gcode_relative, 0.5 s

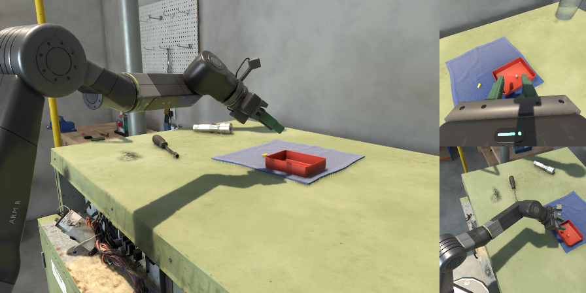R 510 567 1274, 72 32 -62, 41 -91 0, 37. Camera 470 -278 1437, -11 96 -25, 99 11 -1

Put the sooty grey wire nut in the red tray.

M2
